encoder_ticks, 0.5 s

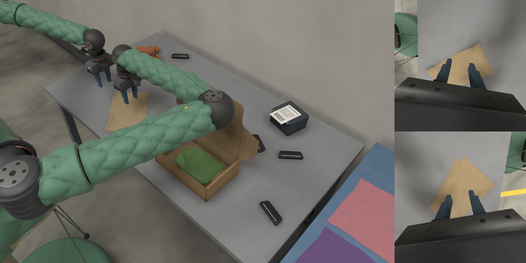R joints 97 24 -97 115 94 -83 -4, 624 66 132, 0 0 -100, -100 -7 0, 40. L joints 103 58 -105 127 92 -82 -19, 615 242 132, 1 -1 -100, 100 6 1, 40. Torso joints 617. Base. Camera 25 -889 1052, 51 48 -72, 69 -72 1
3150,2326,939,3354,3112,1105,2002,40,3219,2712,852,3493,3096,1114,1836,40,617,0,0,2048

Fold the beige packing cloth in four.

3137,2324,947,3304,3118,1109,1737,40,3207,2697,861,3514,3085,1128,2093,40,619,0,0,2048
